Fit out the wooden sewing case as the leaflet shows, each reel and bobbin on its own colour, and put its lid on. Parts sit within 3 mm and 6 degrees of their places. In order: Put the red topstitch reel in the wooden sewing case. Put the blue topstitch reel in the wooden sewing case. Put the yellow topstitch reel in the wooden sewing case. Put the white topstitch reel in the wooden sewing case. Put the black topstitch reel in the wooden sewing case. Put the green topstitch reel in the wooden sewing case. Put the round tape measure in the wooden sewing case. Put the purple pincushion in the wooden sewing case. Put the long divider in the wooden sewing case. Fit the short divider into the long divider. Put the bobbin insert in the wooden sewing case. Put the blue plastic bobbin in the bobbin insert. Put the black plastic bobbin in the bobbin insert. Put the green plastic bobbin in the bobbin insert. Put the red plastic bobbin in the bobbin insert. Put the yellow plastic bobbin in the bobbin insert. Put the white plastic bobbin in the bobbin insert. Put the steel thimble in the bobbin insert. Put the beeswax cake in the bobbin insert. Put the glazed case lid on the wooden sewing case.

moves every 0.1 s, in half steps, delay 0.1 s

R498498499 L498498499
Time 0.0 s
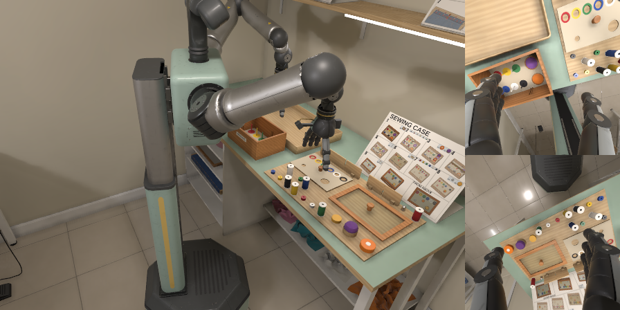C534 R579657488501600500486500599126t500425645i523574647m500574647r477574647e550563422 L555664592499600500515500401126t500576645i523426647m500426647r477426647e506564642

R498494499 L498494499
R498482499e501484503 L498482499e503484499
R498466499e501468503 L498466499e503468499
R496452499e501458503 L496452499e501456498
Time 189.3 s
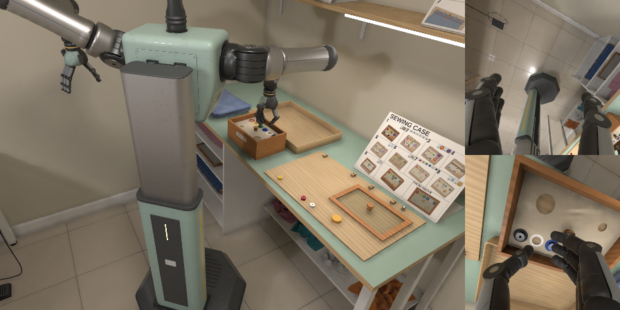C534 R547693610500600501416499554029t500476645i523522646m500523647r477522646e588595555 L341638585501600500566500576126t500576645i523426647m500426647r477426647e332539515

R532498392499498502500m500499500
R531498394
R534500393498498499500
R535500391498496499500
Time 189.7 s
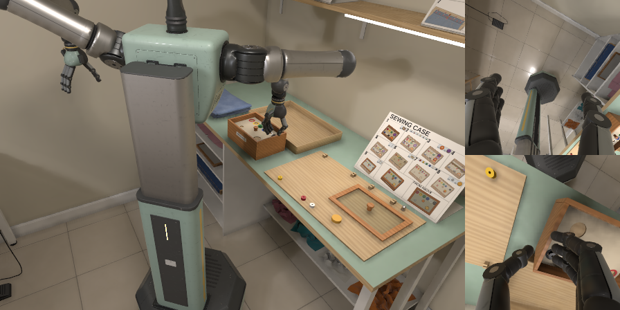C534 R554692587500600502415499553029t500476645i523522646m500523647r477523646e599593534 L341638585501600499565500576126t500576645i523426647m500426647r477426647e332539515

R533498395
R532498392500498500500
R531500394500498500500
R534500393500498500500
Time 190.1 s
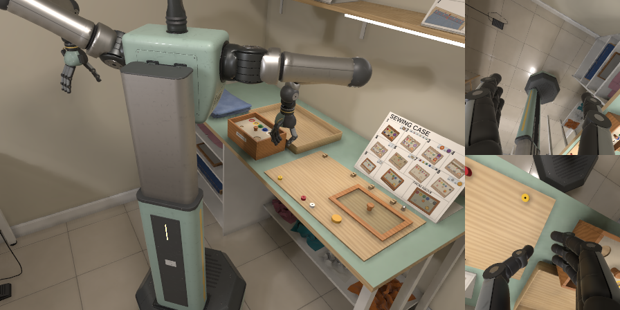C534 R562692564500600502414499551029t500476645i523522646m500522647r477523646e603592510 L341638585501600500565500576126t500576645i523426647m500426647r477426647e332539515

R533498395500496500500
R531500396
R531502396500498500500e461478372 Le498500499
R533508395500498500500e450478372
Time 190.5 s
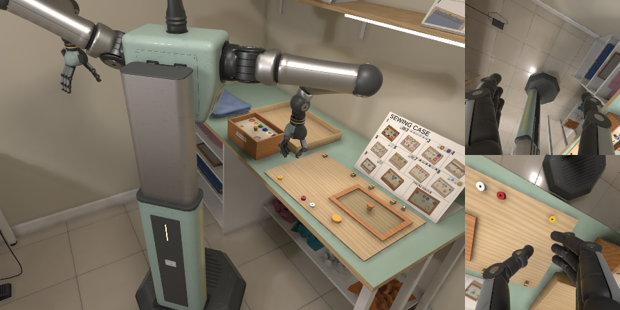C534 R570693538500600502413499549029t500476645i523522646m500522647r477523646e600588481 L341638585501600500565500576126t500576645i523426647m500426647r477426647e332539515

R532516397500498500500e441476384
R530532402e448478412
R527546412500498500500e454480434
R522560431e475496465
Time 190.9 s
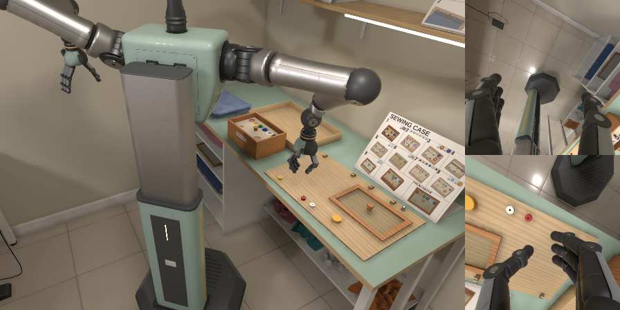C534 R577698516500600501412499548029t500476645i523522646m500522647r477523646e588583457 L341638584501600500565500576126t500576645i523426647m500426647r477426647e332539515

R515566454
R509556476
R504542489
R501522498e516502521
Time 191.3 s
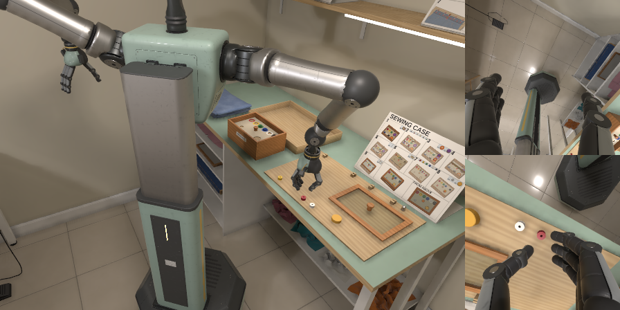C534 R580711507500600501412499547029t500476645i523522646m500522647r477523646e586584454 L341638584501600500565500576126t500576645i523426647m500426647r477426647e332539515

R500506500
hold
hold
hold
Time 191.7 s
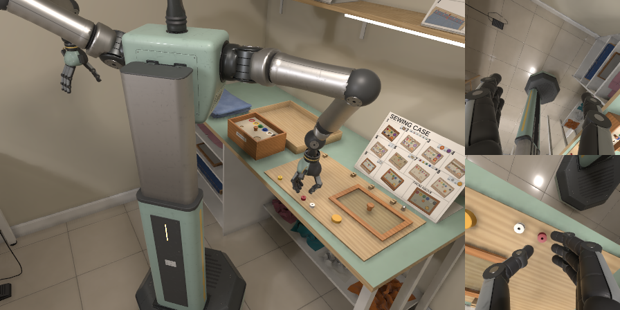C534 R580713507500600501412499547029t500476645i523522646m500522647r477523646e588584457 L341638585501600500566500576126t500576645i523426647m500426647r477426647e332539515

hold
R499500502
R499500504
hold
hold
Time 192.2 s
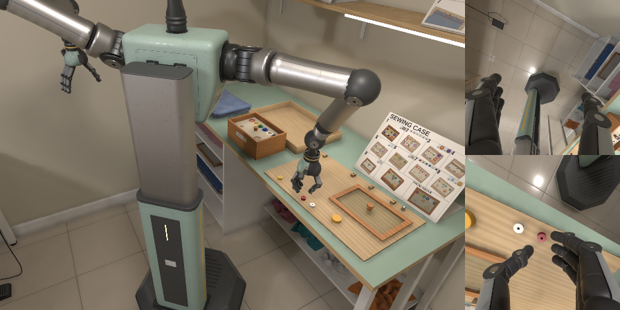C534 R580713507500600501412499547029t500476645i523522646m500522647r477523646e588584457 L341638584501600500566500576126t500576645i523426647m500426647r477426647e332539515

hold
R501512498e511498517
R501526498e523496536
R501534498e529504547
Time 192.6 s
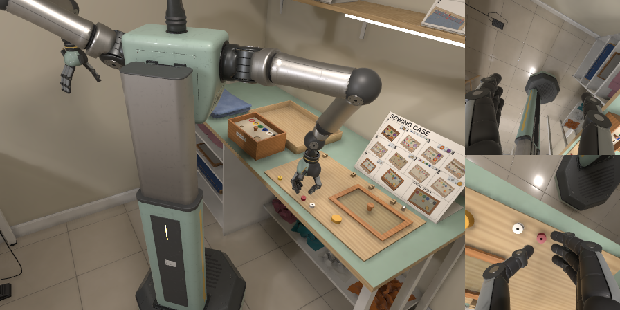C534 R580715507500600501412499547029t500476645i523522646m500522647r477523646e589584458 L341638584501600500565500576126t500576645i523426647m500426647r477426647e332539515

R501536498e528508549
R501530498e521508540
R499520497500500500500e515508529
hold
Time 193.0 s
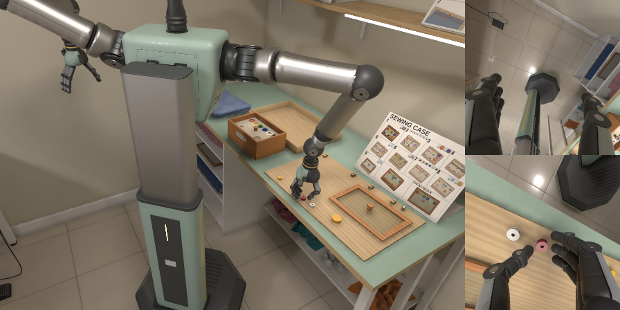C534 R580722507500600501412499547029t500476645i523522646m500522647r477523646e595585468 L341638585501600500566500576126t500576645i523426647m500426647r477426647e332539515

R498502499
hold
Rt500502500i500499500m500498500r500499500
Rt500505500i500496500m500495500r500496500
Rr500492500
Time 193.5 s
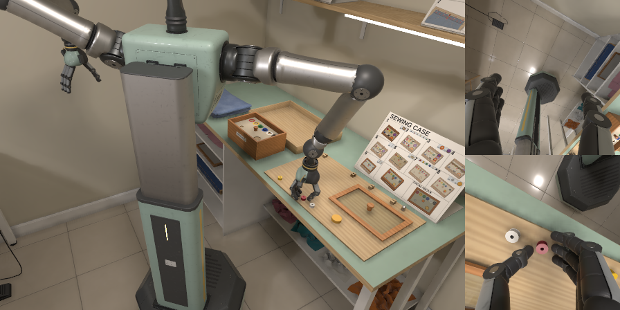C534 R580723507500600501412499547029t500476645i523522646m500522647r477523646e596585470 L341638584501600500566500576126t500576645i523426647m500426647r477426647e332539515

Rt500505500i500496500m500495500r500496500
Rt500505500i500496500m500495500r500496500
Rt500505500i500496500r500496500
Rt500501500i500499500m500499500r500499500
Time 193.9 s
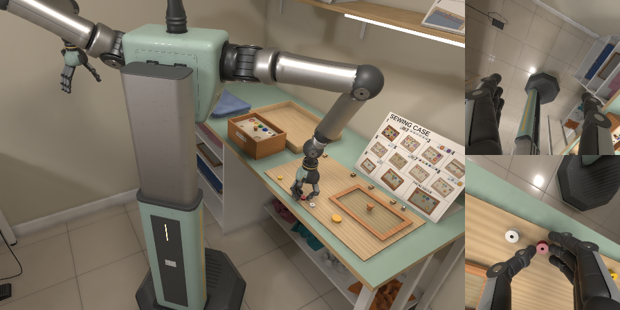C534 R580723507500600501412499547019t500481645i523518646m500517647r477517646e596585470 L341638585501600500565500576126t500576645i523426647m500426647r477426647e332539515

Rt500503499m500498499
R500496500m500497499
R500478500t500504499i500499500m500495499r500499500
R499458502t500504499e488474476
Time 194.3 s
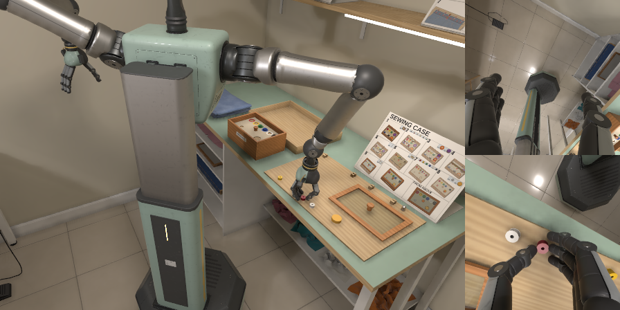C534 R580723507500600501412499547018t500482645i523516646m500517647r477516646e596585470 L341638584501600500565500576126t500576645i523426647m500426647r477426647e332539515

R497434507500498500500e480462467
R493418519500496500500m500495498e475466463
R491418535498490499500e481480471
R488424555500486500500
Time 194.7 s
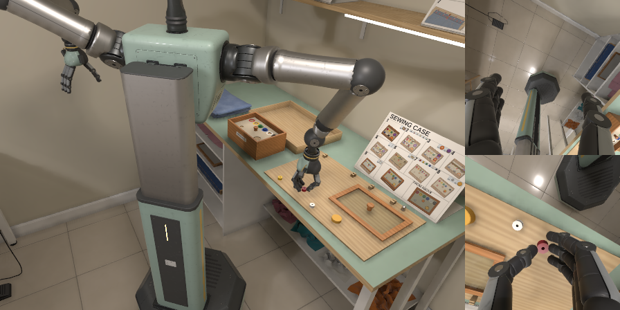C534 R579712508500600501411499546017t500483645i523515646m500517648r477515646e591578462 L341638584501600500566500576126t500576645i523426647m500426647r477426647e332539515

R483440573500478500500
R480454587498472499500
R477470596497468501500
R477482600499464502500
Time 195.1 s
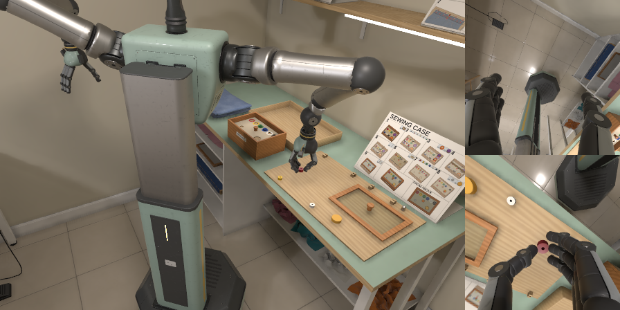C534 R576696523500600501405500531017t500483645i523515646m500517647r477515646e594579466 L341638584501600500565500576126t500576645i523426647m500426647r477426647e332539515

R477492600500462500500
R475496602500462500500
R473498599500464500500
R471500600501464498500e515534614
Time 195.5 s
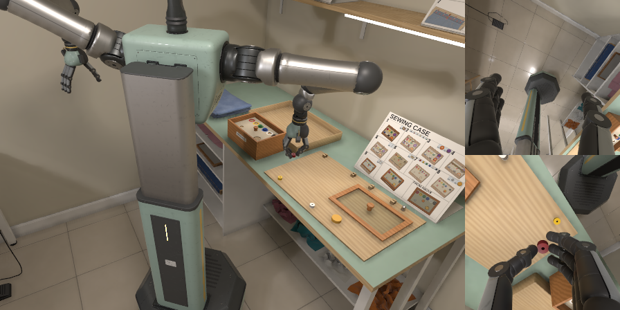C534 R571693543499600501400499507017t500483645i523515646m500517647r477515646e601589487 L341638585501600500566500576126t500576645i523426647m500426647r477426647e332539515

R471500600501462498500
R472498598501462498500
R465500598500462500500
R466500596500464500500
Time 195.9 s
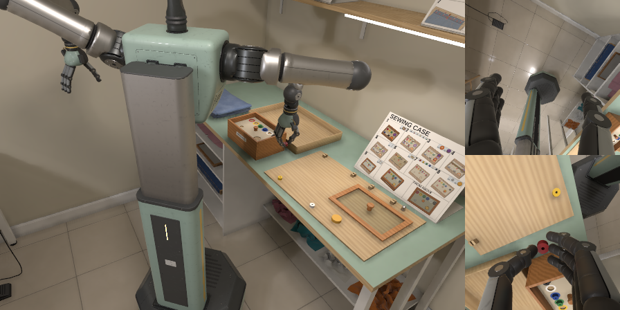C534 R564693568500600500403500476017t500483645i523515646m500517647r477515646e603596512 L341638585501600500566500576126t500576645i523426647m500426647r477426647e332539515

R464498595500464500500e477500607
R463498593500464500500e469482610
R462498595503462499500e463484604
R460500594503462499500e458492595
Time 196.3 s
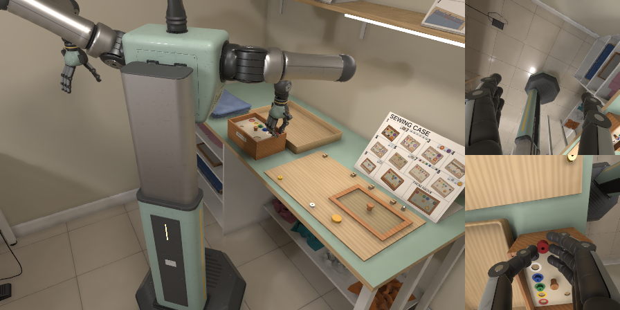C534 R556693590499600499413499450017t500483645i523515646m500517647r477515646e598596536 L341638585501600500565500576126t500576645i523426647m500426647r477426647e332539515

R458500593500464500500e448490598
R458498595500464500500e444484592
R458498595503466499500
R455498596503472499500
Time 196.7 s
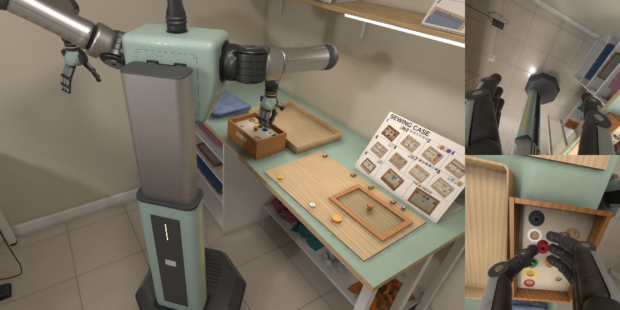C534 R547693611500600499431499428017t500483645i523515646m500517647r477515646e587594557 L341638585501600500565500576126t500576645i523426647m500426647r477426647e332539515

R454498594500480500500
R454500594500484500500
R459500585
R465502576
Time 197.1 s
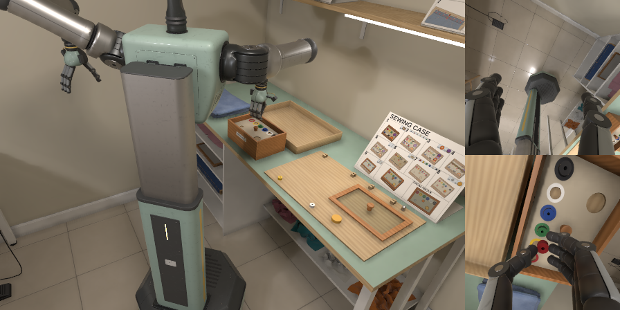C534 R537693632500600499444499417017t500483645i523515646m500517647r477515646e570594574 L341638585501600500565500576126t500576645i523426647m500426647r477426647e332539514

R476506553
R488510525
R497506507
hold
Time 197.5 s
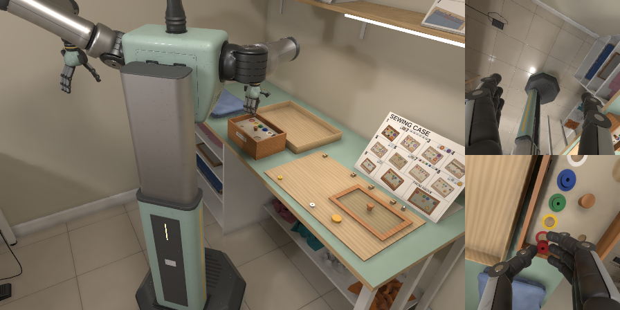C534 R531695645500600499445499416017t500483645i523515646m500517647r477515646e557596582 L340638585501600499566500576126t500576645i523426647m500426647r477426647e332539514

R503498497502498501500
hold
hold
hold
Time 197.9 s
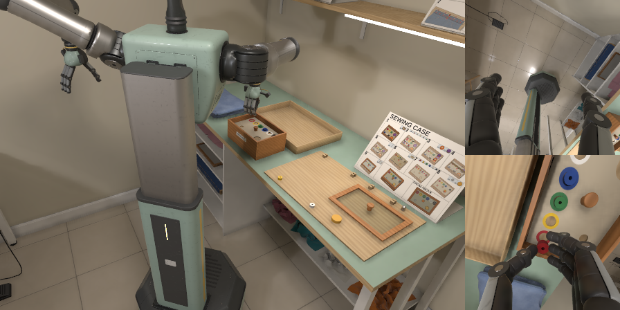C534 R531695645500600500446500416017t500483645i523515646m500517647r477515646e557596582 L341638585501600500565500576126t500576645i523426647m500426647r477426647e332539514

hold
R502498494
R505498493
hold
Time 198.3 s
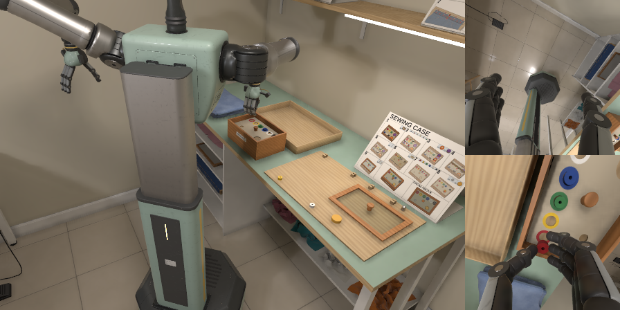C534 R531695645500600500446500416017t500483645i523515646m500517647r477515646e558596582 L341638585501600499565500576126t500576645i523426647m500426647r477426647e332539514

hold
hold
R499508497
R497518497
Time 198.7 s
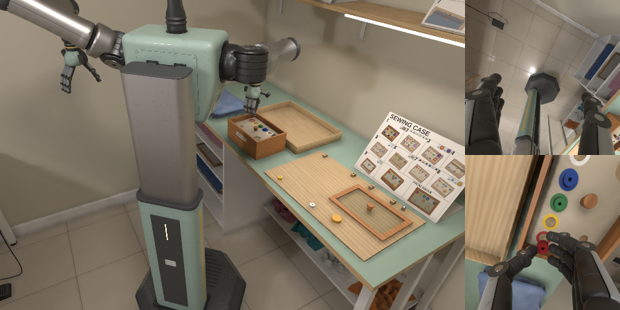C534 R531695645500600500446500416017t500483645i523515646m500517647r477515646e558596582 L341638585501600500565500576126t500576645i523426647m500426647r477426647e332539514

R497526497
R497528497499502502500
R499524497
R501518498
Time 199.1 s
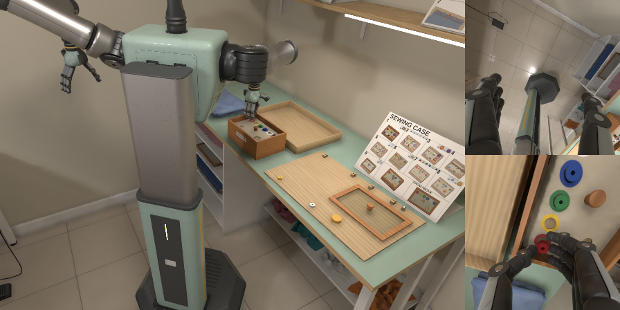C534 R530700645499600499445499416017t500483645i523515646m500517647r477515646e556599583 L341638585501600500565500576126t500576645i523426647m500426647r477426647e332539514

R501512496
R501506496
R501504498
R498504499
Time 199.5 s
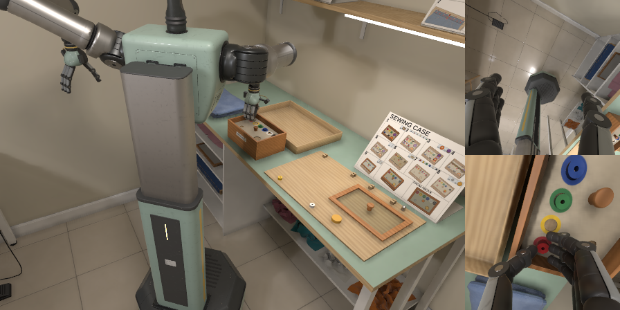C534 R530704645499600499445499416017t500483645i523515646m500517647r477515646e555601583 L341638585501600500566500576126t500576645i523426647m500426647r477426647e332539514

R498504499
Rt500502499m500496499
R499500497t500501500m500499500
R500500496t500499500m500501500
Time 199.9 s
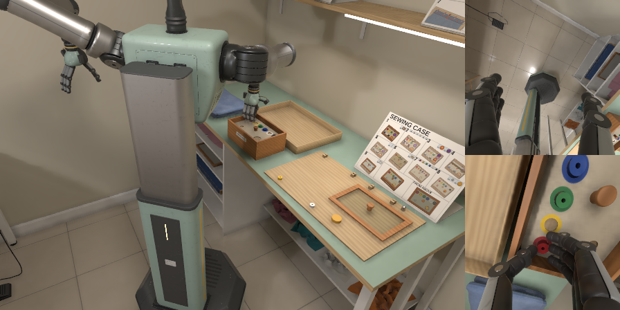C534 R530705645499600499445499416017t500483645i523515646m500517647r477515646e555601583 L341638585501600500566500576126t500576645i523426647m500426647r477426647e332539514

Ri500501500r500501500
Rt500499500i500502500m500501500r500502500
Rt500498500m500501500
Rt500497500i500503500m500503500r500503500
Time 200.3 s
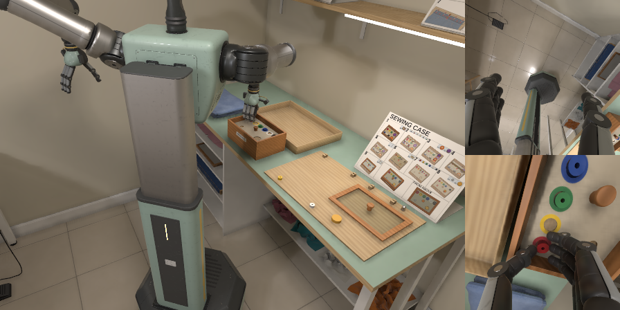C534 R530705645499600499445499416019t500482645i523516646m500518647r477516646e555601583 L341638585501600500566500576126t500576645i523426647m500426647r477426647e332539514

Rt500496500m500504500
R501500498t500496500r500502500
Rt500496500m500503500
hold
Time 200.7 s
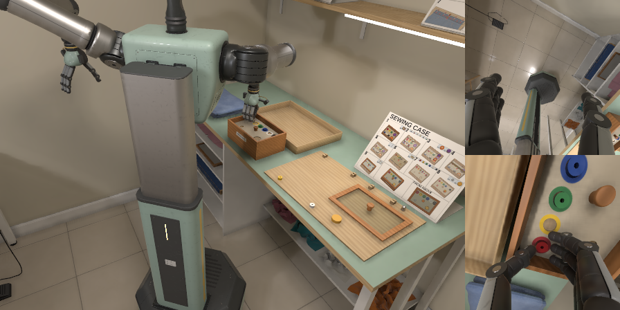C534 R530705644499600499445499417024t500480644i523519646m500521647r477518646e555602583 L341638585501600500566500576126t500576645i523426647m500426647r477426647e332539514

Rt500496501m500502500
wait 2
R500480500
R501460498m500499500
R505452487m500498500
R509456469i500503500m500499500r500503500
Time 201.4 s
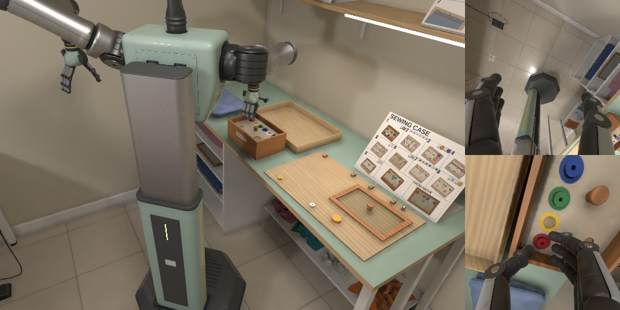C534 R530701645499600500445499416028t500477645i523519646m500523647r477518646e556599582 L341638585501600499565500576126t500576645i523426647m500426647r477426647e332539514

R517464442500504500500t500499500i500504500m500501500r500504500e558476466
R525476417500510500500e571482454
R528488404500520500500e575492443
R528492402499528502500
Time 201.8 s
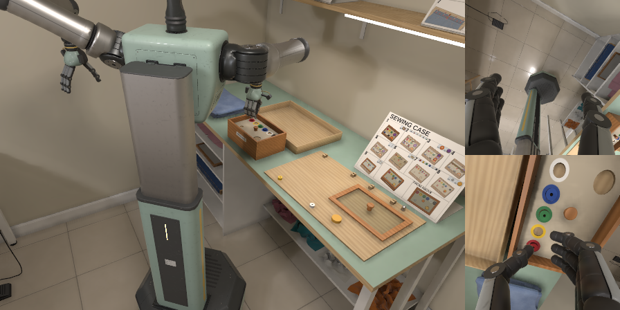C534 R533693634500600500442500418029t500476645i523522646m500522647r477521646e569594575 L341638585501600499566500576126t500576645i523426647m500426647r477426647e332539514

R526496409499534502500e560500442
R523496417498536499500e549484448
R521498420498536499500e542488452
R521498420499536502500e542498445
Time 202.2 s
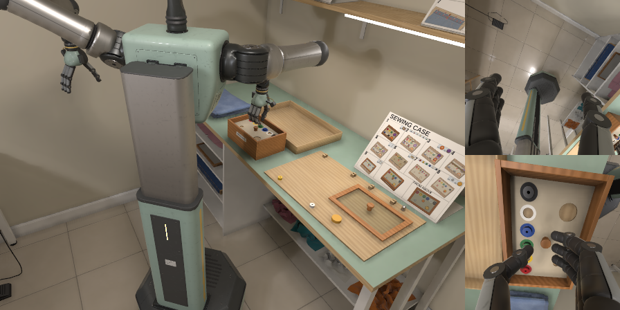C534 R538692614500600501424500435030t500476645i523522646m500523647r477522646e583593562 L341638585501600500565500576126t500576645i523426647m500426647r477426647e332539514

R521498420499536502500
R523500417498536499500
R524500419500536500500
R521500420500536500500
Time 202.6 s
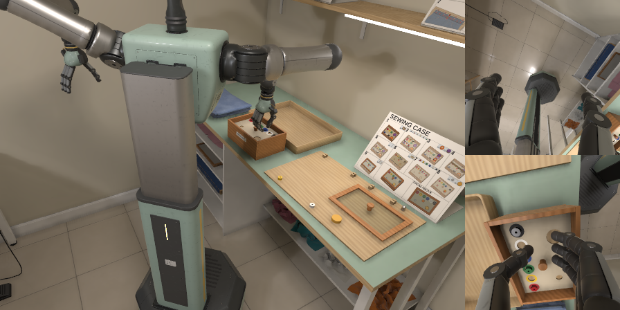C534 R543692597500600501409500458030t500476645i523522646m500523647r477522646e592593549 L341638585501600499566500576126t500576645i523426647m500426647r477426647e332539515

R521498422499536502500
R521498420497536501500
R521500420498536499500
R521500422500536500500
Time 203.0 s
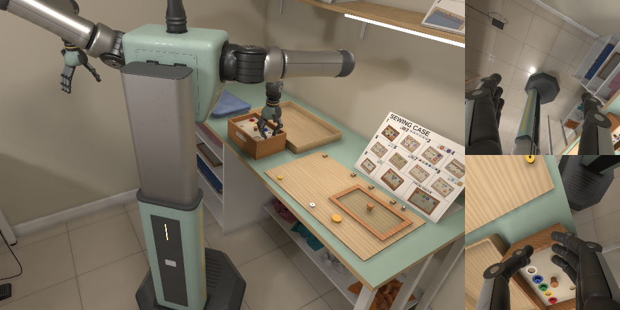C534 R548692580499600501401499485030t500476645i523522646m500523647r477522646e599594534 L341638585501600500566500576126t500576645i523426647m500426647r477426647e332539515

R521502420500536500500
R521506420500536500500
R521512420500536500500
R521518420500534500500
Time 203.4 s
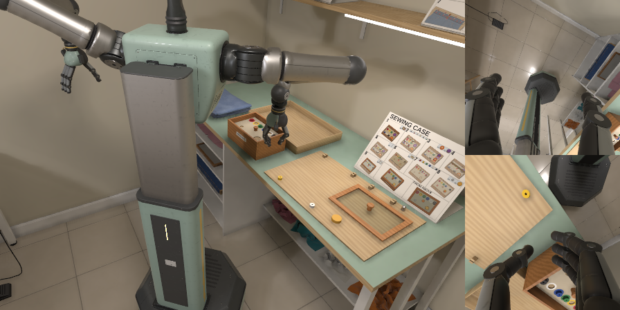C534 R553693563500600501401499512030t500476645i523522646m500523647r477522646e603594516 L341638585501600500565500576126t500576645i523426647m500426647r477426647e332539515

R523530423500530500500
R521544422498528499500
R517558438500518500500
R512564457500508500500
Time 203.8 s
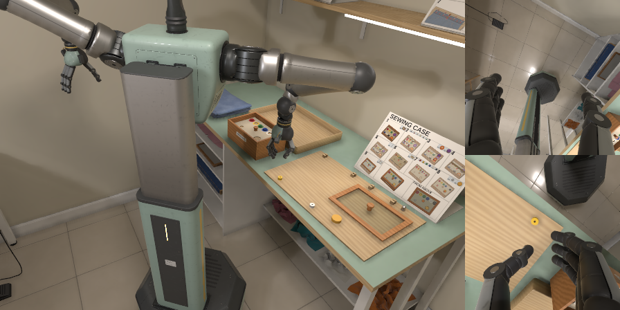C534 R557699548500600501406500533030t500476645i523522646m500523647r477522646e603593499 L341638585501600500566500576126t500576645i523426647m500426647r477426647e332539515

R507556475500504500500
R502540490
R501520496
hold
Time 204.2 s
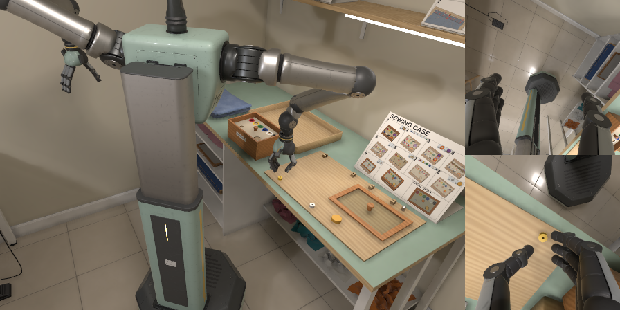C534 R559712540500600501408500540030t500476645i523522646m500523647r477522646e603595497 L341638585501600500565500576126t500576645i523426647m500426647r477426647e332539515

hold
R498498499
hold
hold
R497500501
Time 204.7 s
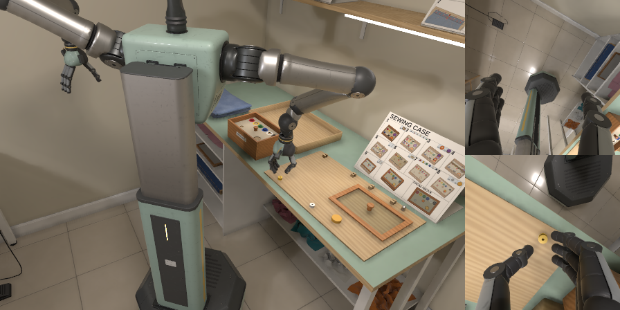C534 R559713539500600501408500540030t500476645i523522646m500523647r477522646e603596497 L341638585501600500566500576126t500576645i523426647m500426647r477426647e332539515

hold
hold
hold
R500512500
